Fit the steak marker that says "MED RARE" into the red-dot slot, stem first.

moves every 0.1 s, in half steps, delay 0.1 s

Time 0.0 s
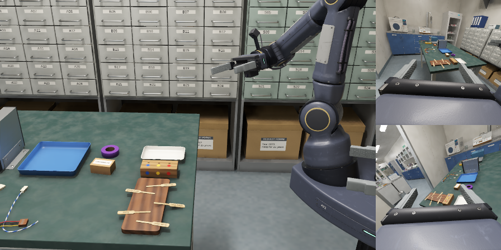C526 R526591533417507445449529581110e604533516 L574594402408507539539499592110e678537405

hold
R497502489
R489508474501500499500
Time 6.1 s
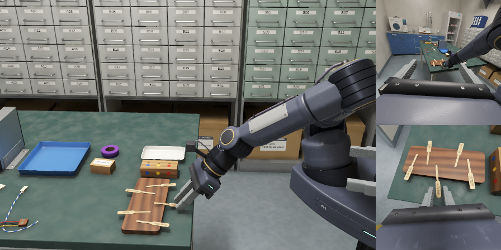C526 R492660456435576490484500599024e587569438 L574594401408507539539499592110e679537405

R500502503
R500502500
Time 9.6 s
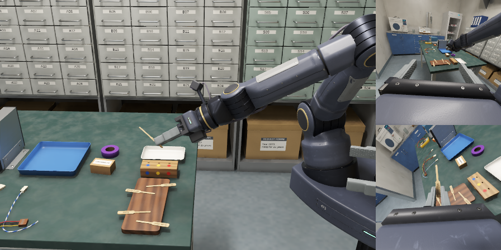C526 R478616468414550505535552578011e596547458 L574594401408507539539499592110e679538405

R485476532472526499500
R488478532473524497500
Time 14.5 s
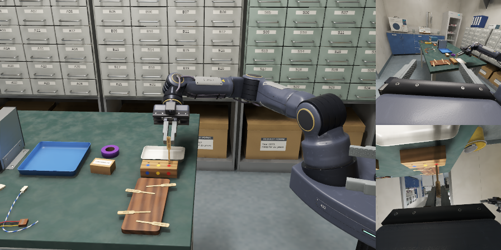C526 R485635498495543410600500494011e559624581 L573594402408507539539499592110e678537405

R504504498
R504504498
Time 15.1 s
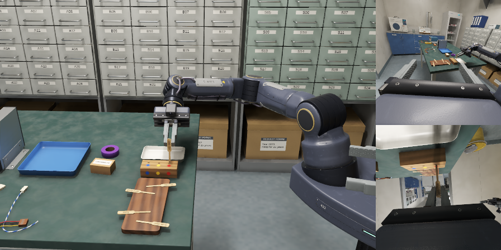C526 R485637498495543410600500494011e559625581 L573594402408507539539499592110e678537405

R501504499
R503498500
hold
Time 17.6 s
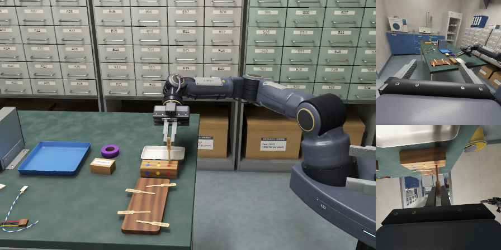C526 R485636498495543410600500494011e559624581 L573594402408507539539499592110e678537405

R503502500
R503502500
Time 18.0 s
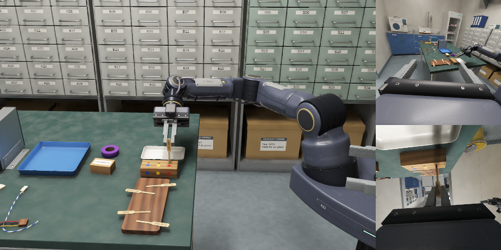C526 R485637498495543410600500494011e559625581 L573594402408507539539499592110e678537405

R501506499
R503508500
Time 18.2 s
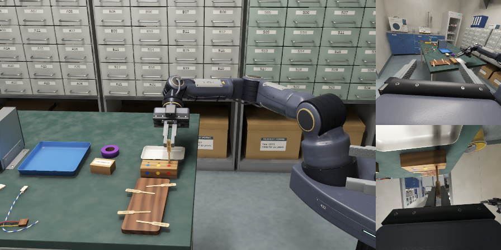C526 R485638498495543410600500494011e559625581 L573594402408507539539499592110e678537405

R503508500
R503508500
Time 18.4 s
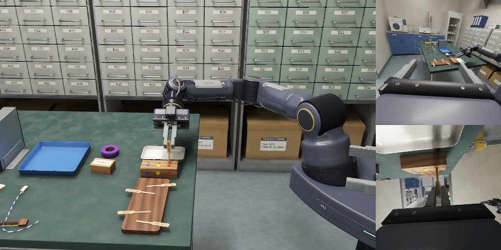C526 R485639498495543410600500494011e559626581 L573594402408507539539499592110e678537405

R501510499
R501510499
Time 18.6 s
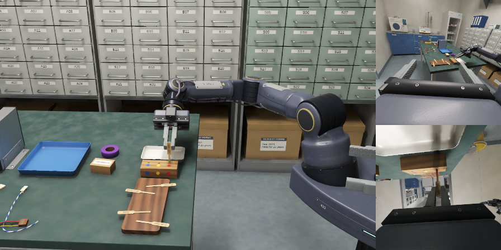C526 R485641498495543410600500494011e559626581 L573594402408507539539499592110e678537405

R503508500
R503506500
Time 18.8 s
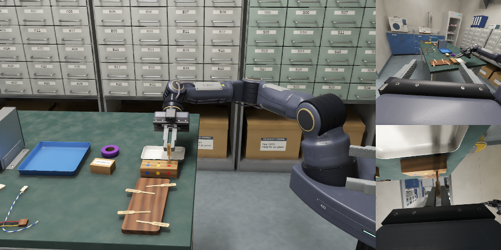C526 R485642498495543410600500494011e559627581 L573594402408507539539499592110e678537405

R501506501
R500504500
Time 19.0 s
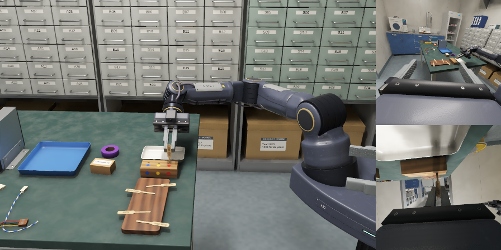C526 R485643498495543410600500494011e559627581 L573594402408507539539499592110e678537405

hold
R501498499
hold
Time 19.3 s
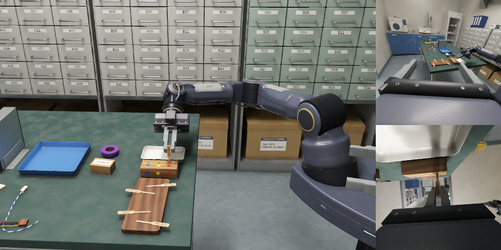C526 R485643498495543410600500494011e559627581 L573594402408507539539499592110e678537405

hold
R503498500
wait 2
R501498499500502500520
hold
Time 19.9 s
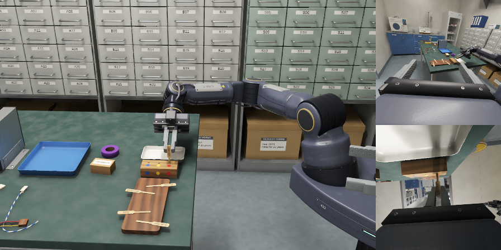C526 R485643498495543410600500494011e559627581 L573594402408507539539499592110e678537405

R503498500
hold
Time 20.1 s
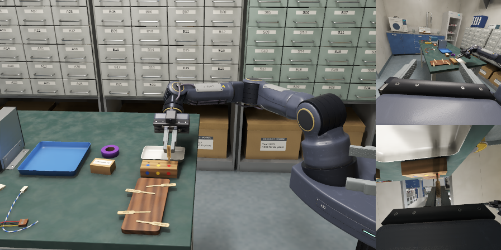C526 R485643498494542410600500493012e560627581 L573594402408507539539499592110e678537405

hold
hold
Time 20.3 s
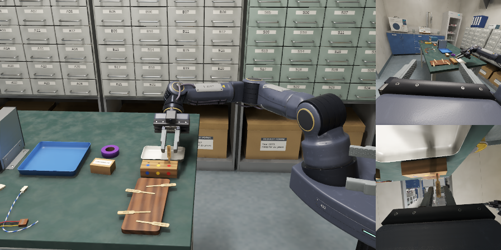C526 R485643498494543410600500493031e560627581 L573594402408507539539499592110e678537405

R502496504500500500519
R502494510
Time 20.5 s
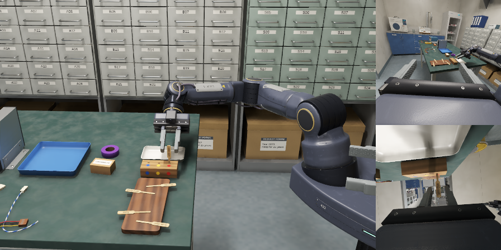C526 R485643498494543410600499493038e560627581 L573594402408507539539499592110e678537405

R503486521501500501535
R505478534
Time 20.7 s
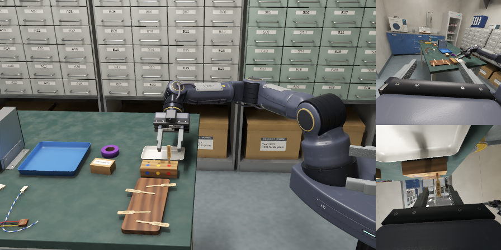C526 R485642500494543410600499493057e560626582 L573594402408507539539499592110e678537405

R506468548500500500540
R505458558499500501532
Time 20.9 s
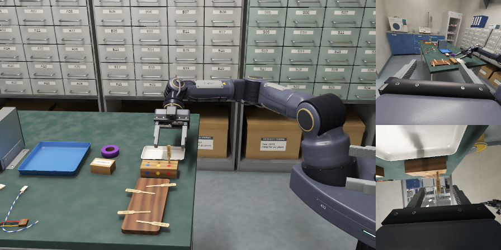C526 R485639504494543410600500493086e562625583 L573594402408507539539499592110e678537405

R506450562e510488506
R506454559e506504502
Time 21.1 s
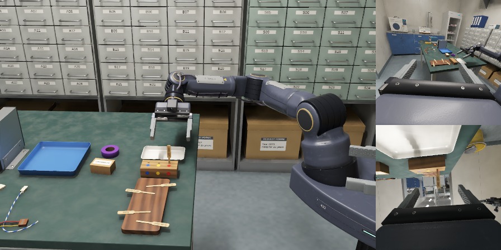C526 R485635511494543410600500493110e564623584 L573594402408507539539499592110e678537405

R506462548e501500501
R503474532
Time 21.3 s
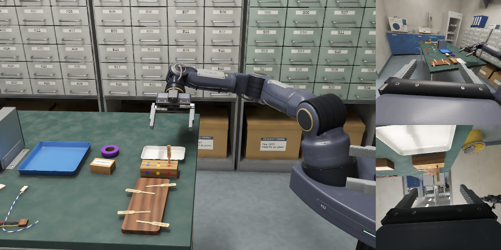C526 R486630517494543410600500493110e564623584 L573594402408507539539499592110e678537405

R504482520
R502492507
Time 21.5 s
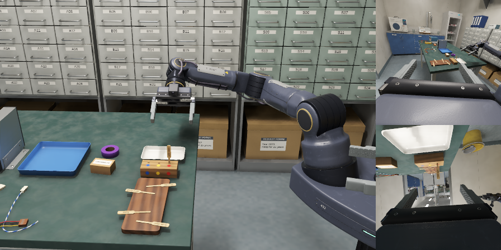C526 R486627520494543410600500493110e565622584 L573594402408507539539499592110e679538405

hold
hold
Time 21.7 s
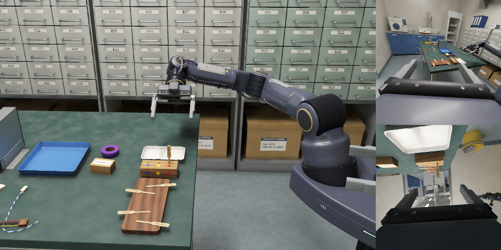C526 R486627521494542410600500493110e565622584 L573594402408507539539499592110e679538405

hold
hold
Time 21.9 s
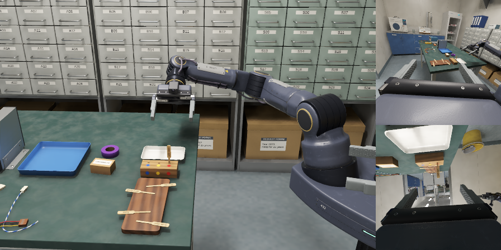C526 R486627521494542410600500493110e565622584 L573594402408507539539499592110e679538405

hold
hold
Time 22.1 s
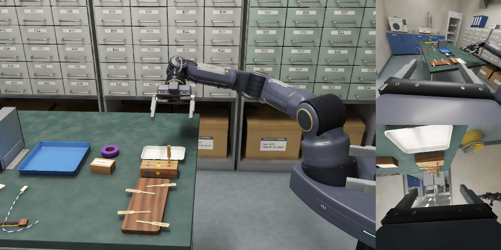C526 R486627521494542410600500493110e565622584 L573594402408507539539499592110e679538405

hold
hold
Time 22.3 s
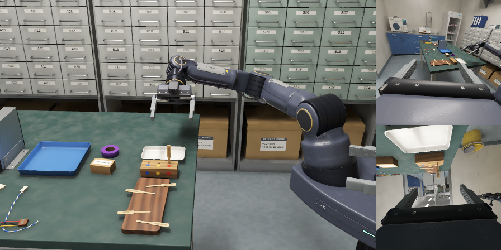C526 R486627521494542410600500493110e565622584 L573594402408507539539499592110e679538405

hold
hold
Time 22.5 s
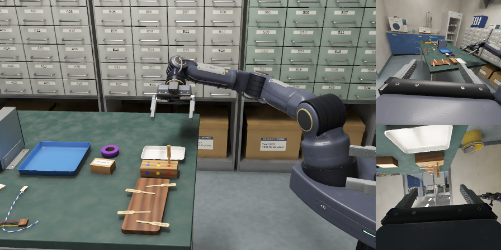C526 R486627521494542410600500493110e565622584 L573594402408507539539499592110e679538405

done
